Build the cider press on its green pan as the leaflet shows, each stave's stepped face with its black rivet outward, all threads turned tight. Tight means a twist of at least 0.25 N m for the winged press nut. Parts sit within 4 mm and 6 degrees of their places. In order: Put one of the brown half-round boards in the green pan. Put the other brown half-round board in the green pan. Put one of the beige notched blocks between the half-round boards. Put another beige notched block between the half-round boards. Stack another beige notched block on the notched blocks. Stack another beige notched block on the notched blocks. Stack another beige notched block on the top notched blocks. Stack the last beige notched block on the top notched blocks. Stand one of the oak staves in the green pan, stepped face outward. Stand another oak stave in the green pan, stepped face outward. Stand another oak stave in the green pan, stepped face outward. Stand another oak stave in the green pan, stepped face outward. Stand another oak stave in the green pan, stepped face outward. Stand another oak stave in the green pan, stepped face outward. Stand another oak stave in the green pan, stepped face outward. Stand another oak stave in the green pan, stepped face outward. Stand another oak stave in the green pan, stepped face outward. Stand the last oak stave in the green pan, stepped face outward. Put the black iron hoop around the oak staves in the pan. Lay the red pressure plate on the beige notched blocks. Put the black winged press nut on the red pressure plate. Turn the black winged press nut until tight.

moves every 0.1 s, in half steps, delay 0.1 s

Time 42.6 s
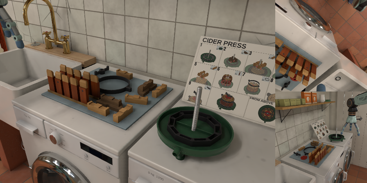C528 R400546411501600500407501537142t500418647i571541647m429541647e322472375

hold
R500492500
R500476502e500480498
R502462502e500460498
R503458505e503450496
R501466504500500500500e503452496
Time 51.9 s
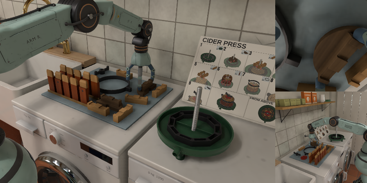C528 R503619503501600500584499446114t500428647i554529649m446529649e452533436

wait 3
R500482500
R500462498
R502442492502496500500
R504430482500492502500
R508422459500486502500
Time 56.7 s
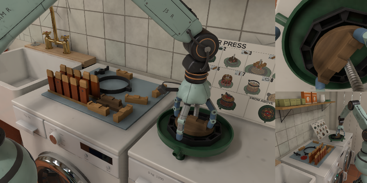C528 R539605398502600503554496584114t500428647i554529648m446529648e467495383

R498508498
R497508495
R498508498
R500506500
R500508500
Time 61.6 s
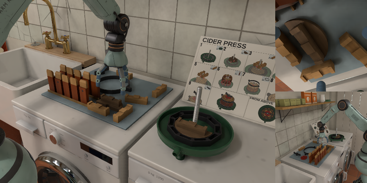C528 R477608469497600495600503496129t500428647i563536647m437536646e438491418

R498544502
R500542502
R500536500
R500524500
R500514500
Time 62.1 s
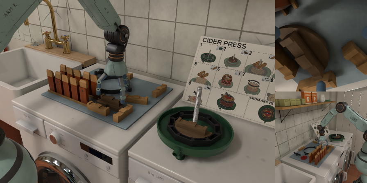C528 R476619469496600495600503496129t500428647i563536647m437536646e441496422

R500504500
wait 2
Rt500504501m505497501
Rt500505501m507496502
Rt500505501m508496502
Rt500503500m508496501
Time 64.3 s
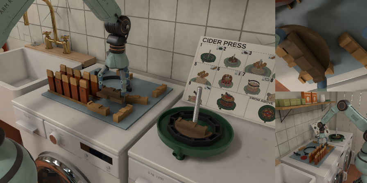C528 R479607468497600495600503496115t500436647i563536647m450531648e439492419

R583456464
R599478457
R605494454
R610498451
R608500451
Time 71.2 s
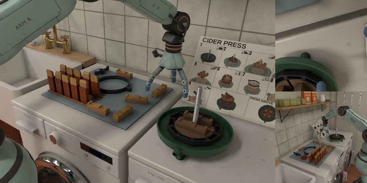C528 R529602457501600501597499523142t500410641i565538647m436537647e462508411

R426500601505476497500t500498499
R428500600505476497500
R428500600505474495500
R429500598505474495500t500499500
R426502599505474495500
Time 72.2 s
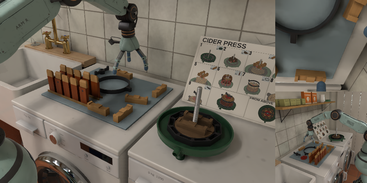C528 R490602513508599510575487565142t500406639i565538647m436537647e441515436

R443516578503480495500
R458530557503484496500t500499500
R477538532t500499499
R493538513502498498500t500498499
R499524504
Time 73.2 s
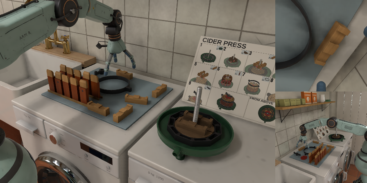C528 R476611532512598514563482576142t500402638i565538647m436537647e434531446

R502532498495500503500
R502542500t500499499
R502542500t500499499
R502536500
R500524500
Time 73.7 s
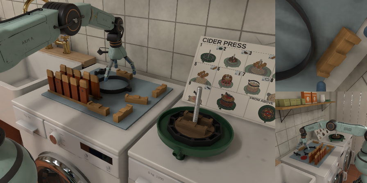C528 R477620532510599512563484576142t500399636i565538647m436537647e435539447

R500512500
R500504500
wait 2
Rt500501500i498499500m503498500
Ri492496502m507496502
Rm507496502
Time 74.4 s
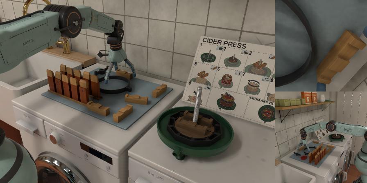C528 R477623532510599512563484576142t500399636i564537647m437536647e436541448

Rt500501501i493496502m507496502
Rt500501501i493495501m507495501
Ri493495501m508495501
Ri492496501m508496501
Ri492497501m508497501
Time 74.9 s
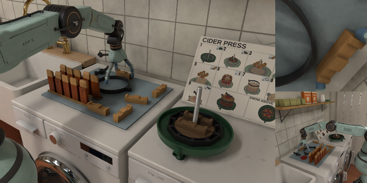C528 R477623532510599512563484576135t500401637i556531649m445530649e436541448

Rt500501501m508498501
Ri492498501
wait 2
R500484500t500499500
R503466496500502502500
R511458476498510502500
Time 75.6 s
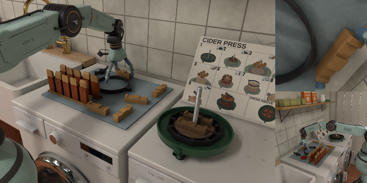C528 R477620532510599512563484576133t500401638i555530649m446530649e435540448

R523462450498518500500
R536468424498528500500
R546476403496538499500
R550482394496542499500
R551480390496542499500
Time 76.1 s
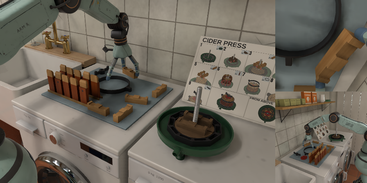C528 R486612513513599507580485558134t500401638i555530649m446530649e438520440

R552478386496544497500
R552480386496544497500
R552480386496544497500
R552480388497544495500
R551480390497544493500
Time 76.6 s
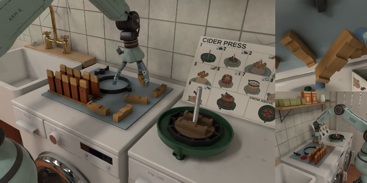C528 R500607481516599500596484521134t500401638i555530649m446530649e443502425

R551480390497542493500
R551482390499542494500
R551482390499544494500
R553480390500542492500
R553480390500542492500
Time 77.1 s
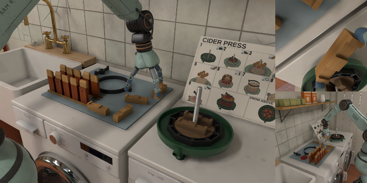C528 R513602453520598493596479484134t500401638i555530649m446530649e447492411

R551482392500540492500
R550484398500538492500
R551494412500530492500
R551504433499520494500
R544512456498510498500
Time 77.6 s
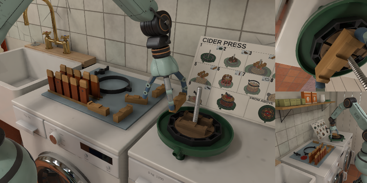C528 R528598423524596486582472450134t500401638i555530649m446530649e452487399

R537514471
R519510486
hold
hold
hold
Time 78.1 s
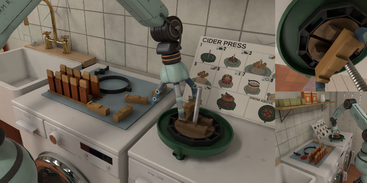C528 R534601417524596485580472448134t500401638i555530649m446529649e456490397

hold
R500504500500502500500
R502508500
R502508498500502498500
R502508498498502498500
R500508500498502500500
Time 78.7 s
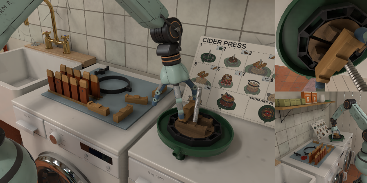C528 R535602417524596484579471447134t500401638i555530649m446529649e457491397

R500510500
R500508500
R498508502502500500500
R500504500503500505500
R502502498506500509500
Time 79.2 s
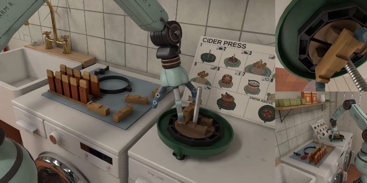C528 R535604417524596484579471446134t500401638i555530649m446530649e458492398

R505502497508500512500
R505500497508500510500
hold
R500500500502500502500
hold
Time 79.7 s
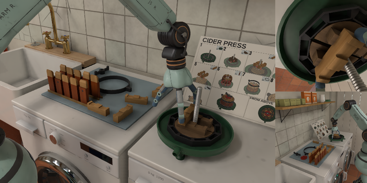C528 R535605417516598489581481445134t500401638i555530649m446530649e460493396

hold
Rt500514507i506505498m493506498
Rt500522509
hold
Rt500512503m496503498
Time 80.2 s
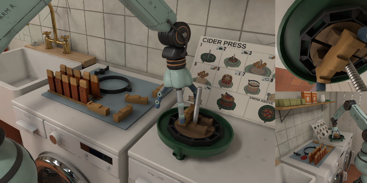C528 R535605417516598489581481445132t500412644i558533648m442533648e460494396

Ri502502500
Rt500504500i503502499m497502499
Rm498501500
R500498500
R500496500
R500482500
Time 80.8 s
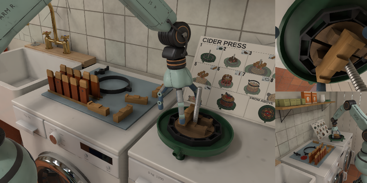C528 R535604417516598490581481445131t500426647i564536646m436537647e460494396

R498466500500498500500
R491466504497482504500
R484476509496464507500
R477488512496448509500
R471496514494438509500
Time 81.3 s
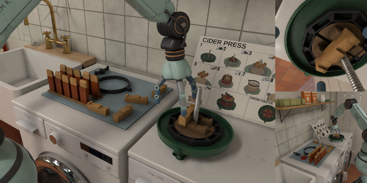C528 R533598418515598490588482457131t500426647i564537646m437537647e457490395

R468500516494432511500
R466500517496428511500
R466500517496426511500
R466500516496424511500
R466500516498426510500
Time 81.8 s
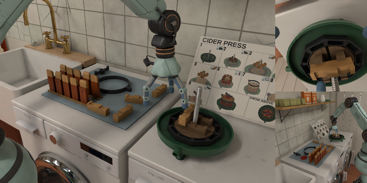C528 R523597423510599493596492528131t500426647i564537646m437537647e453487396

R466500517498428510500
R466500517498426508500
R466500516498426508500
R466500516500426508500
R466500517500426508500
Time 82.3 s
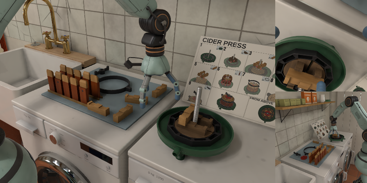C528 R515597427506600497561499579131t500426647i564537646m437537647e449484396

R468500518501426506500
R466500516501426506500
R466500516503426507500
R466500517503426507500
R466502517503426505500
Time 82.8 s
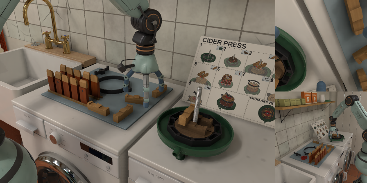C528 R504598432501600500488500599131t500426647i564537646m437537647e446482397

R466506516505426505500
R466512516505428503500
R469520514505430503500
R473532513505440503500
R479544512505452503500
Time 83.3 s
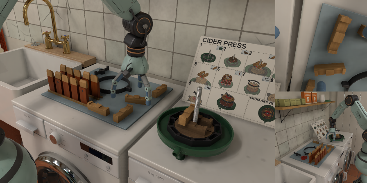C528 R495601437496600503428495569131t500426647i564537646m437537647e444481399

R488546508504472501500
R494542501500488500500
R498524500
hold
hold
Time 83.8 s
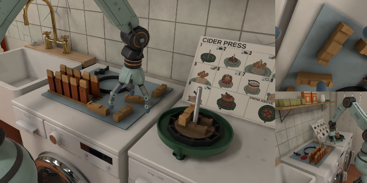C528 R493611438495600504417494555131t500426647i564537646m437537647e447486402

hold
R500516500
R498534500500498500500
R498544500
R498544500
R500534500
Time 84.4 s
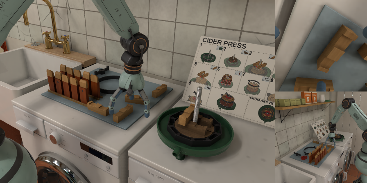C528 R493616438495600504416494554131t500426647i564537646m437537647e450489404

R500524500
R500514500
hold
hold
hold
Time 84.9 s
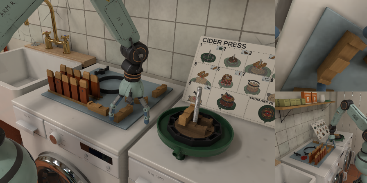C528 R493623438495600504416494554131t500426647i564537646m437537647e452492406

Ri492496502m508496502
hold
Ri492496502m508496502
Ri493496501m507495501
Ri493495501m507495501
Ri493495501m507495501
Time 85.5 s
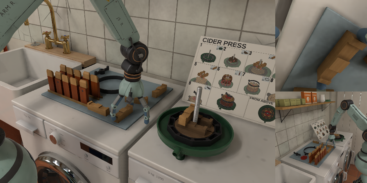C528 R493623438495600504416494554120t500426647i556532648m444532649e452492406

Ri492496501m508497501
Ri492498501
Ri492499501
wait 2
R500482500
R500460500
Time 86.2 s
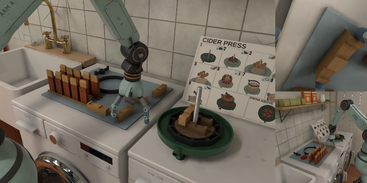C528 R493623438495600504416494554116t500426647i555529649m445529649e452492406

R500440500
R500426500502498500500
R500420500502496500500
R500426500500494500500
R500452502
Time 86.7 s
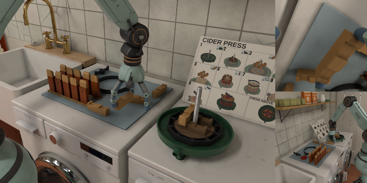C528 R492606438495600505415493553116t500426647i555529649m445529649e445483401

R500480502500496502500
R500496500
hold
hold
hold
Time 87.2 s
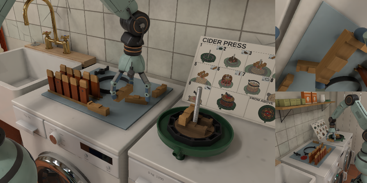C528 R492600438494600504414493550116t500426647i555529649m445529649e442480399

B500498500
B499492499
B499485498
B498477498
B498472497
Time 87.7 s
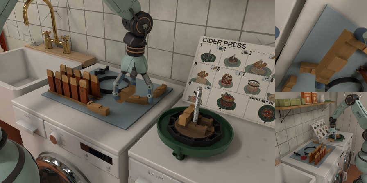C528 R496599435495600504414493551116t500426647i555529649m445529649e445480397

B498470497
B498471497
B498474498
B498481498
B499490499
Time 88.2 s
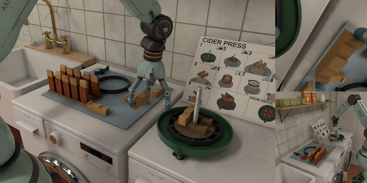C528 R509600425494600505415493552116t500426647i555529649m445529649e457480387

hold
hold
hold
hold
R502500498
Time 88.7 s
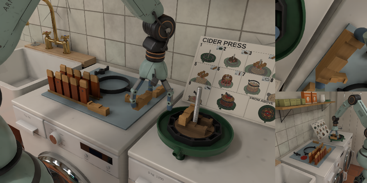C528 R510600424495600504415493552116t500426647i555529649m445529649e459480385

hold
hold
R500484500
R500464500
R500444500
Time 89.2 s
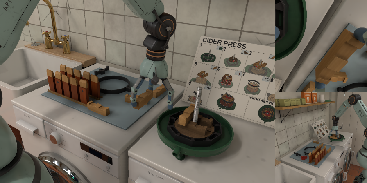C528 R510597424495600505415493552116t500426647i555529649m445529649e459480385

R504430499
R518414493
R534408484502500502500
R561418470501502504500
R585440456503502507500
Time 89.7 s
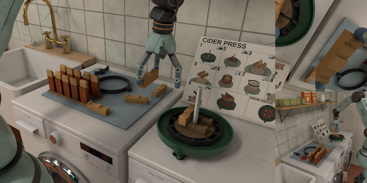C528 R515575421494600505415492552116t500426647i555529649m445529649e453474379

R605466448503502507500
R611488445503502505500
R612500443503502505500
R612502443503502505500
R614504442503504505500
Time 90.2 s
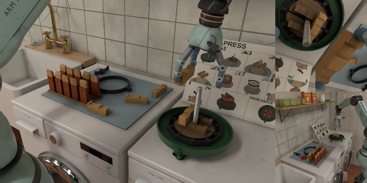C528 R541569408489599508416486553116t500426647i555529649m445529649e470483375

R609512445503504505500
R595538454503502505500
R569568471503502505500
R526588495
R482594517
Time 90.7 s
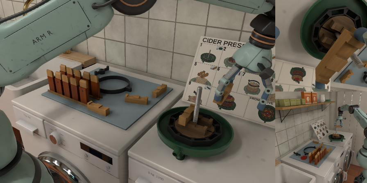C528 R568579395483598511419479555116t500426647i555529649m445529649e493509370

R462584525
R462566525
R470554518
R479538512
R488518508
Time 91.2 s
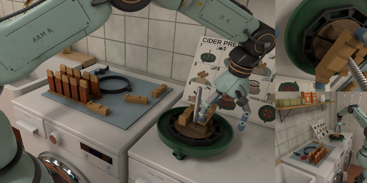C528 R560598400483598511419480555116t500426647i555529649m445529649e492508374

R497504504
hold
hold
hold
R498502500500500502500
R498506500502500502500
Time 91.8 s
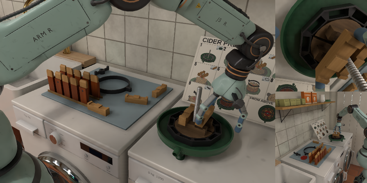C528 R559600401483598511419480555116t500426647i555529649m445529649e492508375

R498508500502500502500
R500508500502500502500
R500508500
R500510500
R500508500
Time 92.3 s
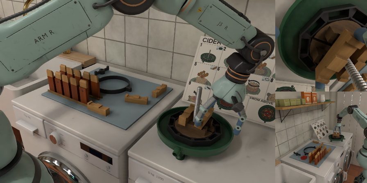C528 R559603401482598512419478554116t500426647i555529649m445529649e493509374

R500508500
R500504500497500495500
R498502502494500491500
R495500503492500488500
R495498503492500490500
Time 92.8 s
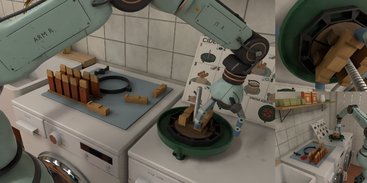C528 R559604401486599510418483555116t500426647i555530649m445529649e492508375

hold
R500500502498500498500
hold
hold
Ri494499501m506499501
